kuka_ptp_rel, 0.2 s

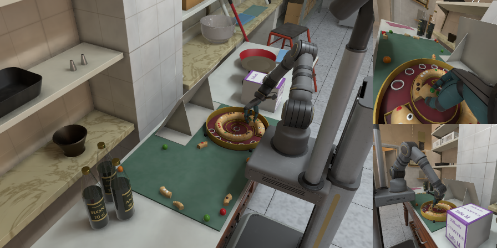R joints 78 49 21 102 21 59 -105, 291 -218 79, -24 31 -92, 80 60 -1, 9, tips 13 25 104, 13 55 105, 6 38 53. Torso joints 580. Base. Camera -60 1059 1045, 39 -69 -61, -87 -49 0

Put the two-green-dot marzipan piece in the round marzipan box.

PTP_REL {A1 1.73, A2 -0.11, A3 -0.21, A4 1.19, A5 2.40, A6 -2.29, A7 0.59}
GRIP(0.0)
